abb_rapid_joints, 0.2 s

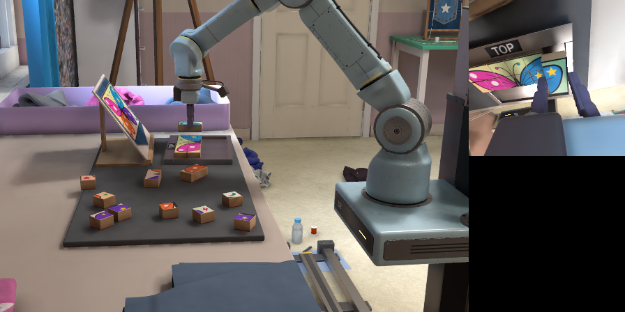R joints 34 36 7 90 -22 63 -37, 542 -272 79, 0 1 -100, -10 -99 -1, 31. Torso joints 375. Camera 625 1346 482, -12 -95 -30, -99 12 1
MoveAbsJ [33.9,36.2,6.7,90.2,-21.7,63.3,-37.1], vmax, fine, tool0;
g_MoveTo 31.0;
Set_torso [374.6];

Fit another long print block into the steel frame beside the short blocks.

MoveAbsJ [34.2,36.4,6.6,90.6,-21.6,62.5,-37.3], vmax, fine, tool0;
g_MoveTo 26.5;
